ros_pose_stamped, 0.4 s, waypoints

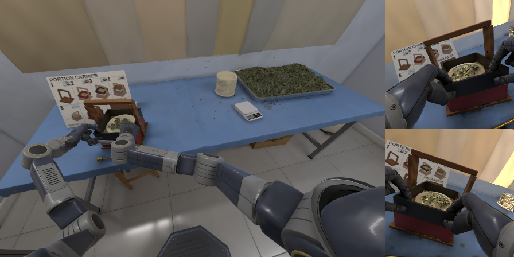R 615 217 864, 46 30 -84, 88 -24 40, 5, tips 14 33 124, 22 54 126, 6 53 125, -10 43 56, -22 41 51. L 634 344 863, 36 -42 -83, -91 2 -41, 5, tips 15 -35 124, 23 -55 125, 7 -54 125, -10 -43 56, -22 -41 51. Base. Head -12 47. Camera 112 -15 1382, 67 -14 -73, -21 -98 0
right_pose: {position: {x: 0.6149, y: 0.2168, z: 0.8636}, orientation: {x: 0.733, y: 0.617, z: 0.285, w: 0.036}}
right_gripper: {position: 0.0053}
right_thumb: {thumb_x: 0.0144, thumb_y: 0.0333, thumb_z: 0.1241}
right_index: {index_x: 0.0221, index_y: 0.0542, index_z: 0.1263}
right_middle: {middle_x: 0.0062, middle_y: 0.0530, middle_z: 0.1253}
right_ring: {ring_x: -0.0105, ring_y: 0.0426, ring_z: 0.0561}
right_little: {little_x: -0.0218, little_y: 0.0414, little_z: 0.0507}
left_pose: {position: {x: 0.6335, y: 0.3436, z: 0.8626}, orientation: {x: 0.638, y: -0.713, z: 0.291, w: 0.005}}
left_gripper: {position: 0.0050}
left_thumb: {thumb_x: 0.0150, thumb_y: -0.0349, thumb_z: 0.1240}
left_index: {index_x: 0.0229, index_y: -0.0553, index_z: 0.1253}
left_middle: {middle_x: 0.0066, middle_y: -0.0544, middle_z: 0.1253}
left_ring: {ring_x: -0.0100, ring_y: -0.0428, ring_z: 0.0558}
left_little: {little_x: -0.0217, little_y: -0.0414, little_z: 0.0512}
base: {forward: 0.0000, left: 0.0000, turn_left: 0.000}
head: {pan: -0.209, tilt: 0.819}

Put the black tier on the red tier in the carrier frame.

right_pose: {position: {x: 0.6145, y: 0.2166, z: 0.8628}, orientation: {x: 0.733, y: 0.617, z: 0.285, w: 0.037}}
right_gripper: {position: 0.0273}
right_thumb: {thumb_x: 0.0143, thumb_y: 0.0241, thumb_z: 0.1241}
right_index: {index_x: 0.0218, index_y: 0.0673, index_z: 0.1251}
right_middle: {middle_x: 0.0060, middle_y: 0.0672, middle_z: 0.1251}
right_ring: {ring_x: -0.0105, ring_y: 0.0411, ring_z: 0.0601}
right_little: {little_x: -0.0218, little_y: 0.0404, little_z: 0.0542}
left_pose: {position: {x: 0.6333, y: 0.3436, z: 0.8627}, orientation: {x: 0.638, y: -0.713, z: 0.292, w: 0.005}}
left_gripper: {position: 0.0267}
left_thumb: {thumb_x: 0.0149, thumb_y: -0.0253, thumb_z: 0.1240}
left_index: {index_x: 0.0228, index_y: -0.0665, index_z: 0.1253}
left_middle: {middle_x: 0.0066, middle_y: -0.0683, middle_z: 0.1252}
left_ring: {ring_x: -0.0100, ring_y: -0.0413, ring_z: 0.0598}
left_little: {little_x: -0.0217, little_y: -0.0399, little_z: 0.0547}
